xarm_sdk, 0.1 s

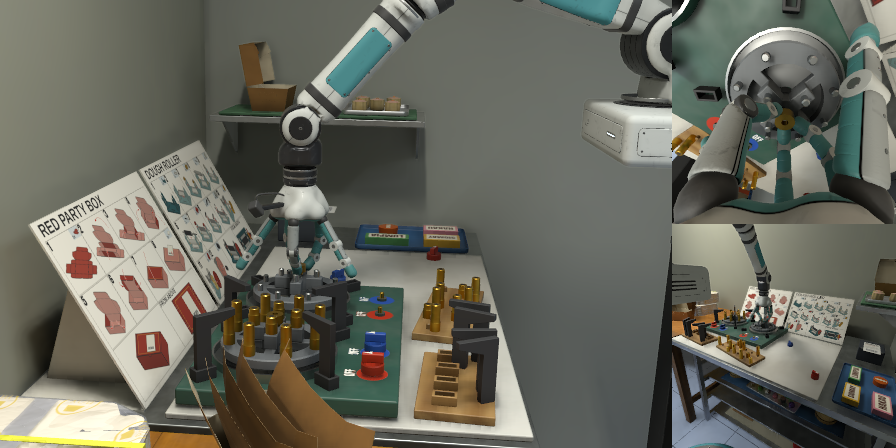R 682 95 113, 0 0 -100, -10 -99 0, 19, tips 0 -17 145, 99 -33 140, 11 15 145, -10 14 145, -100 -33 140. Base. Camera 498 1464 525, 8 -97 -24, -100 -9 2
arm.set_servo_cartesian([681.7, 95.0, 113.1, 179.8, 0.2, -5.9])
arm.set_gripper_position(102)
arm.move_thumb(0.0, -17.2, 145.2)
arm.move_index(99.4, -32.6, 140.3)
arm.move_middle(10.9, 14.6, 145.5)
arm.move_ring(-10.0, 13.9, 145.4)
arm.move_little(-100.4, -32.8, 139.6)
base.move(0.0, 0.0, 0.0)

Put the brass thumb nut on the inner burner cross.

arm.set_servo_cartesian([682.6, 96.0, 113.0, 180.1, 0.4, -32.4])
arm.set_gripper_position(23)
arm.move_thumb(1.0, -3.1, 137.1)
arm.move_index(99.7, -32.8, 140.5)
arm.move_middle(0.3, 1.3, 136.4)
arm.move_ring(-1.4, 5.9, 139.2)
arm.move_little(-100.2, -32.8, 139.8)
base.move(0.0, -0.2, 0.0)
